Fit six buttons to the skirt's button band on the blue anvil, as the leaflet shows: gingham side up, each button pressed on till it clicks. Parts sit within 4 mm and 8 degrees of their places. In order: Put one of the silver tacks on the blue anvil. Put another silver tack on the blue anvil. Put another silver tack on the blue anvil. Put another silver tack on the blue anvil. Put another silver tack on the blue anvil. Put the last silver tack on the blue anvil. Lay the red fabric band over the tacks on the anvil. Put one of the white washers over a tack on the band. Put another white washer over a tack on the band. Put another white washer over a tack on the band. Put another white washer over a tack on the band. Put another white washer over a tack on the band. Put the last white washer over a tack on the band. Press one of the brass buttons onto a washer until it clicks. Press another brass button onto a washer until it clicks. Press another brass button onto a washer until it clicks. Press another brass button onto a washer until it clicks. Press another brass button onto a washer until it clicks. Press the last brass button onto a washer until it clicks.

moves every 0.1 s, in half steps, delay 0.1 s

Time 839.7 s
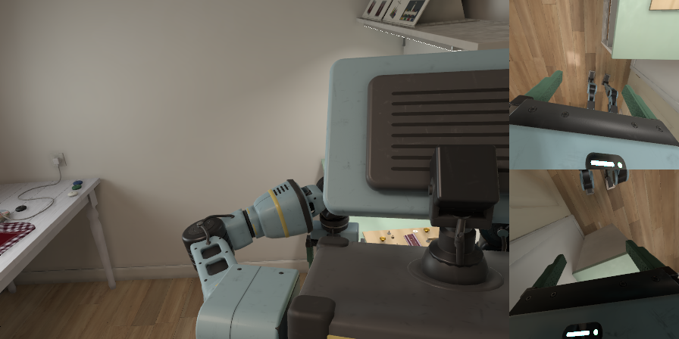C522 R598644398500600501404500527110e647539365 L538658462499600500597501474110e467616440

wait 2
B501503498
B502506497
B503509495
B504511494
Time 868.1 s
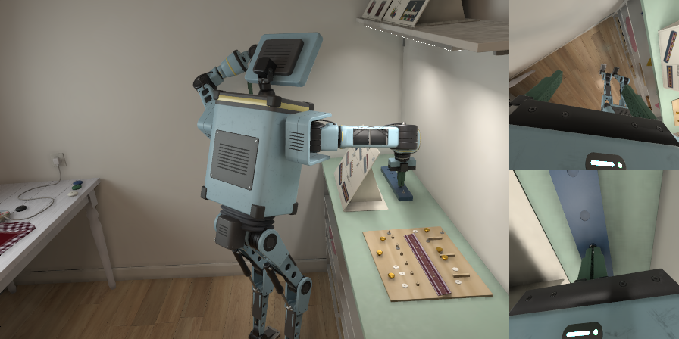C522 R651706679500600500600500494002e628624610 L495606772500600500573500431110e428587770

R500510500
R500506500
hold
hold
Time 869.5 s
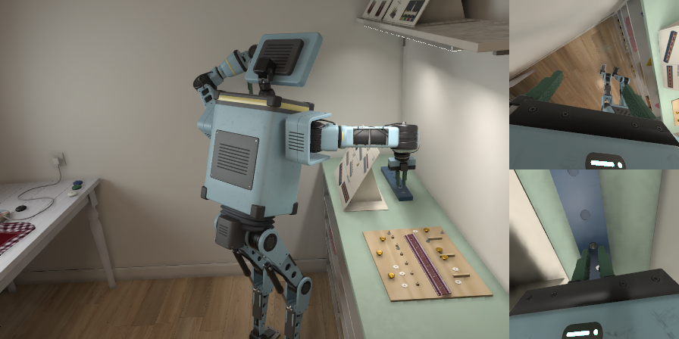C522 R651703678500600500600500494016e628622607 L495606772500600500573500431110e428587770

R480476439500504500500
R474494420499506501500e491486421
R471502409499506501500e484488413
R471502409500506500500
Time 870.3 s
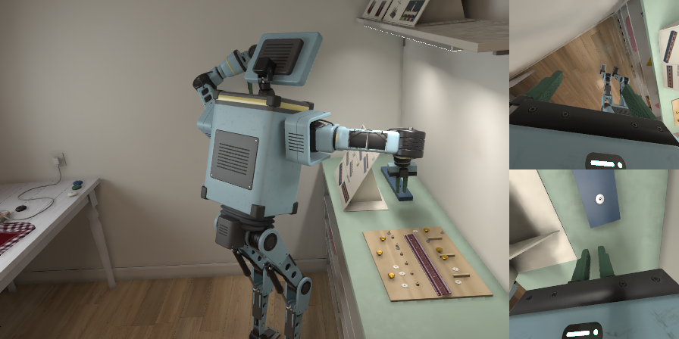C522 R639699641500600500599500486016e619619571 L495606771500600500573500431110e428586770

R484500449500504500500
R488500464
R493500481
hold
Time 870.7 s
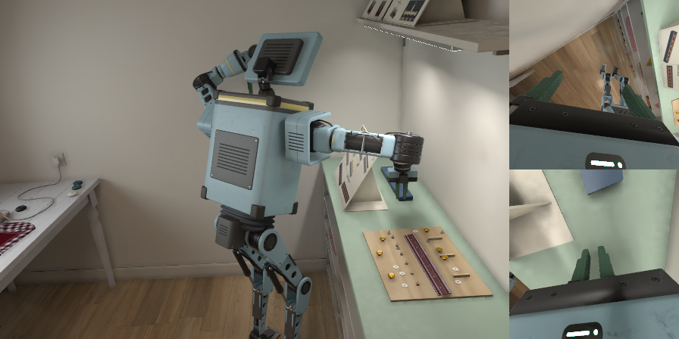C522 R637699633501600500599499484016e615618563 L495606771500600500573500431110e428586770

hold
hold
B500500497
B499499486
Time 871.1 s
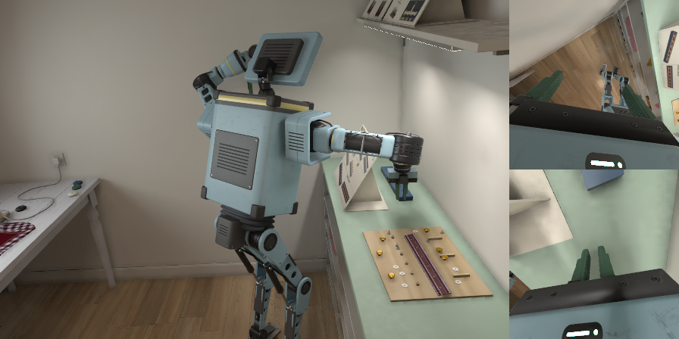C522 R637699633500600500599500484016e615618563 L496606772500600500573500431110e428586770

B498499472
B498499458
B498499447
B498499437
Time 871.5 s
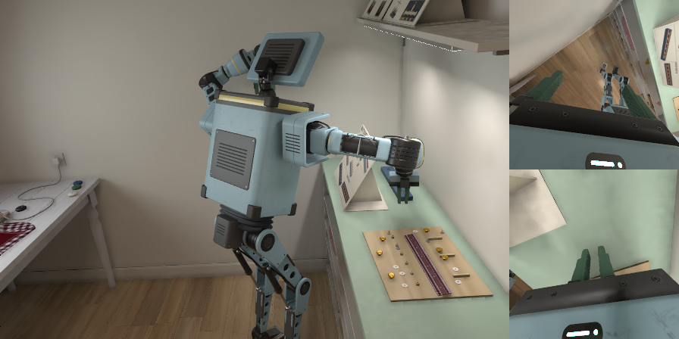C522 R635699618501600500597500475016e604618548 L508606770500600500566500425110e443586776

B497499431
B497498429
B497498430
B497499433
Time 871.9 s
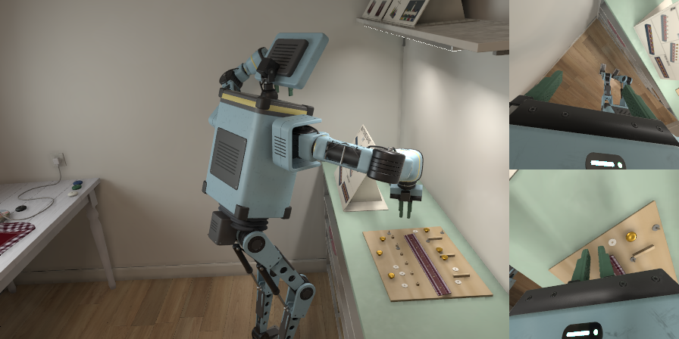C522 R626699587501600500589500455016e580618525 L533606762499600500548500412110e472586782

B498499441
B498499450
B499499462
B499499476
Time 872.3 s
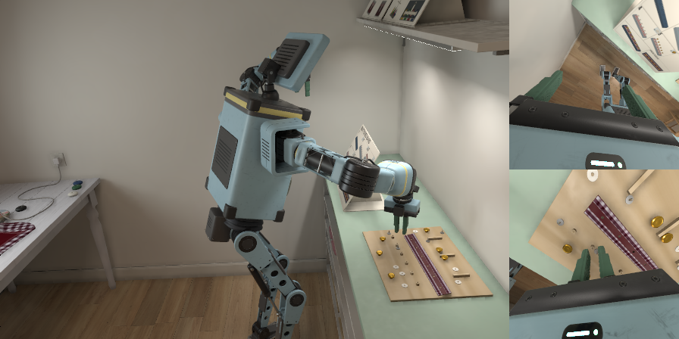C522 R614699564501600500580500440016e560618511 L553606752499600500533500405110e493586782

hold
hold
R500500500
hold
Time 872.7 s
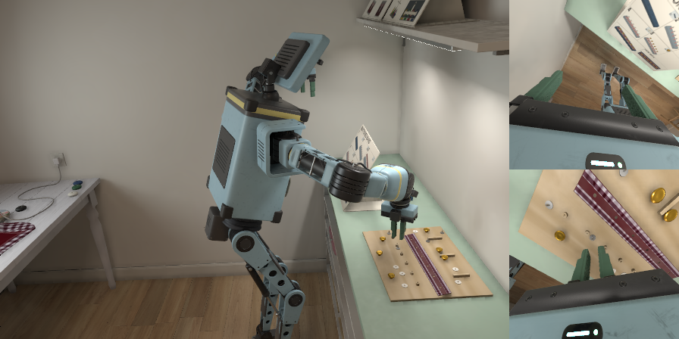C522 R611699561501600500579500438016e558618510 L556606751500600500530500405110e495586782

hold
hold
R499516502
R501534504
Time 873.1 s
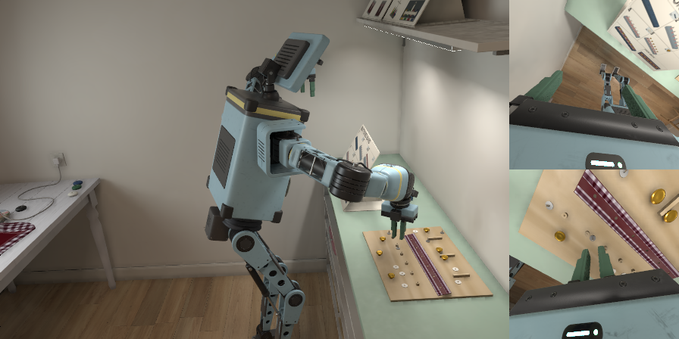C522 R611700561501600500579500438016e559618510 L556606750500600500530500405110e495586782

R501542503
R502542501
R500536500
R500524500
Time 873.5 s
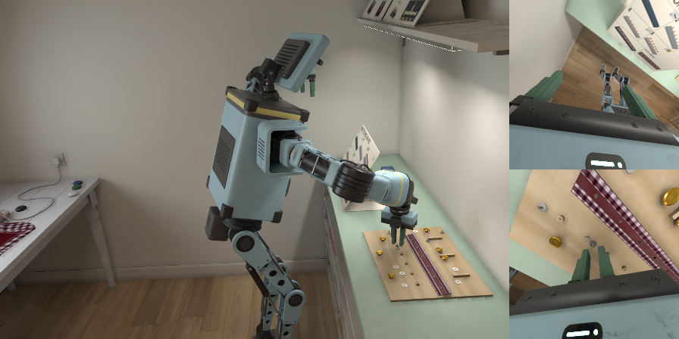C522 R612709561500600500579500438016e562620512 L556606750500600500530500405110e495586782

R500512500
hold
hold
R500500500502500501484
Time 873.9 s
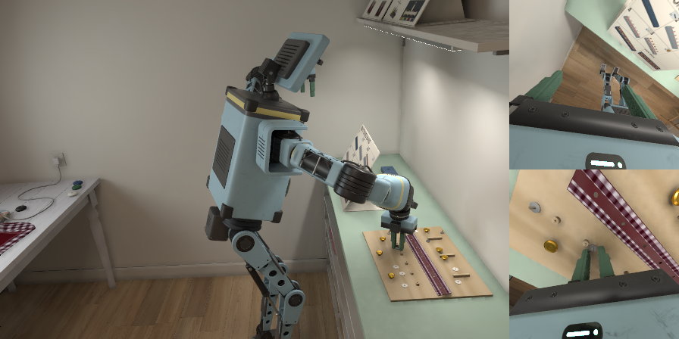C522 R612711561500600500579500438016e562621513 L556606750500600500530500405110e495586782

hold
R500500500500500500500
hold
hold
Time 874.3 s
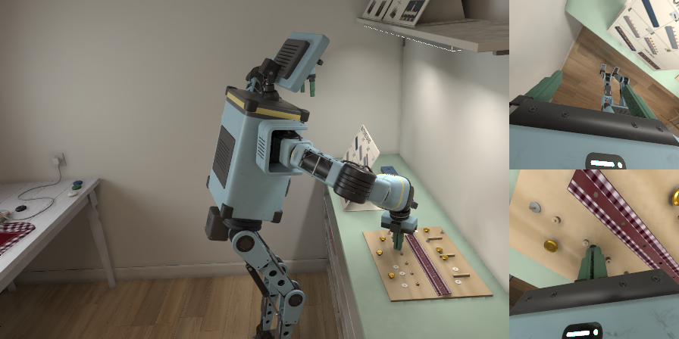C522 R612711561500600500579500438003e562621513 L556606750500600500530500405110e495586782

hold
R500482500
R502462501
R513446504500502500500
R531442508
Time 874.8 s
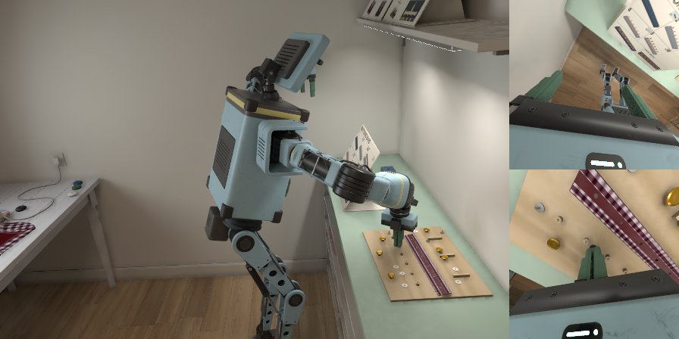C522 R613704561501600501578500438003e561619512 L556606750500600500530500405110e495586782

R560462514499506502500
R585486522499508502500
R591500524498508499500e570500551
R581504521499508497500
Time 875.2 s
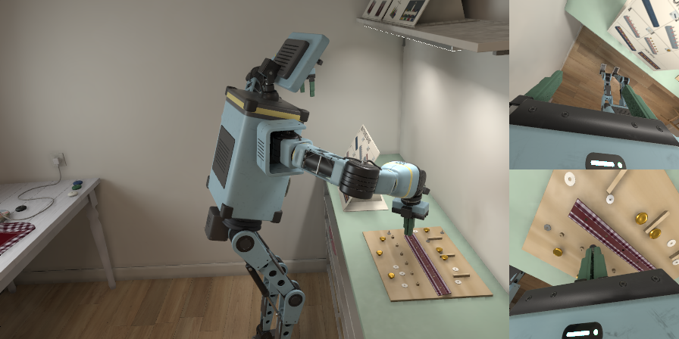C522 R626699565499600501576501435003e572619519 L556606750500600500530500405110e495586782

R562500515501506498500
R541502509500504500500
R522502505
hold
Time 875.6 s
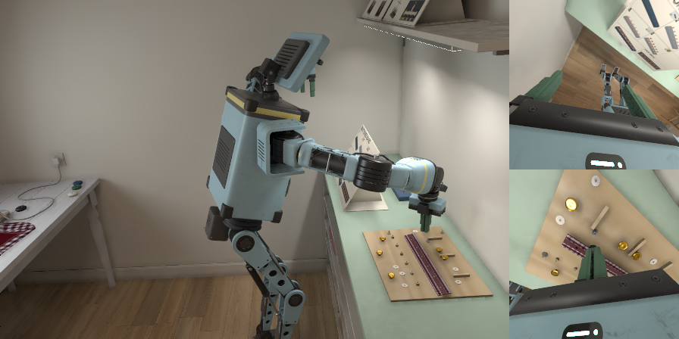C522 R639699568500600500573501431003e579620526 L556606750500600500530500405110e495586782

R500500500
hold
B500500501
B501501507
B502502517
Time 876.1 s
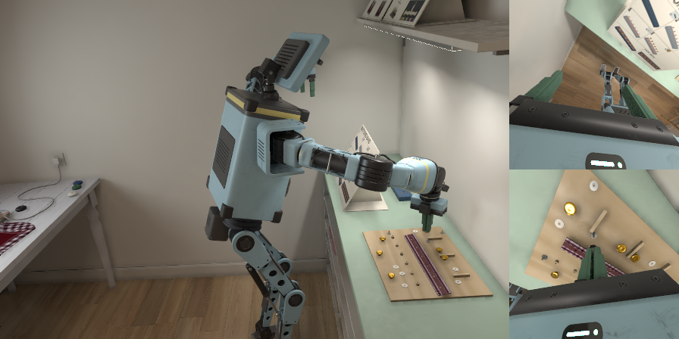C522 R639699569500600500573500432003e580620526 L555606751500600500530500405110e494586782

B503503530
B503504542
B504505552
B505506560
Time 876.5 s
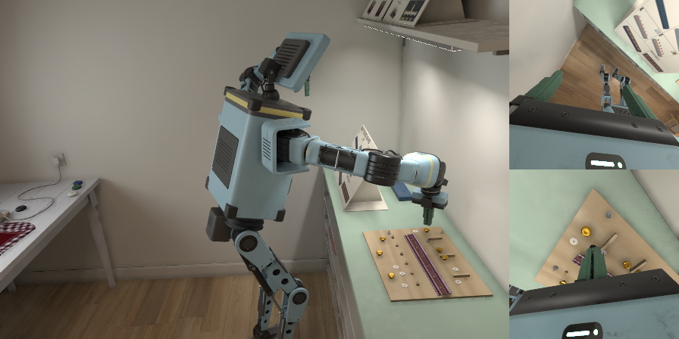C522 R646699586500600500580500440003e594620540 L545606758500600500540500408110e478586784

B506506567
B507507572
B507507576
B507507576
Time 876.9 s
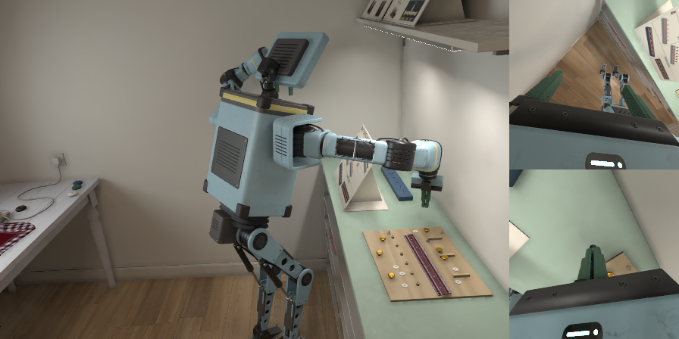C522 R656699624500600500591500458003e615620569 L520606771500600500558500419110e449586781

B506507574
B506507570
B506507565
B505506557
